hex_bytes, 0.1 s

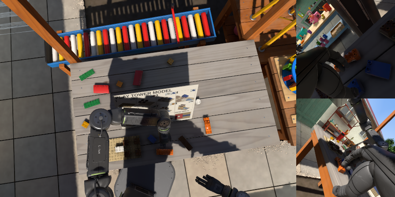R 294 1082 -251, -44 87 22, -78 -49 38, 42, tips 13 12 104, 20 67 105, 5 67 105, -9 34 55, -18 33 50. L 90 1111 -29, 1 100 0, -16 0 99, 42, tips 12 -12 104, 20 -66 105, 5 -67 105, -8 -34 55, -18 -33 50. Base. Camera 1933, 1 98 17, 100 -1 0

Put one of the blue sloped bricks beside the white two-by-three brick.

8008008008008008007888008008008008008008008008008008008008008008007BF80881880080080079D800800800800800800800800800800800800800800800800800800
